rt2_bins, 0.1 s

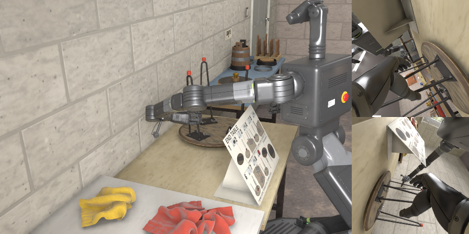R 307 -131 152, 84 45 -31, -40 89 20, 86, tips 15 -4 124, 21 97 126, 4 97 125, -12 97 122, -27 94 107. L 527 240 145, 33 -90 -29, 94 33 4, 86, tips 15 4 124, 21 -97 125, 4 -97 125, -12 -97 121, -27 -94 107. Base. Camera -726 1328 818, 73 -58 -37, -63 -77 -4

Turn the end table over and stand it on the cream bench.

0 133 138 125 123 112 130 26 128 128 128 128 128 128 128 128 128 128 128 128 128 128 128 128 128 128 128 128 128 28 128 128 128 128 128 128 128 128 128 128 128 128 128 128 128 128 128 128
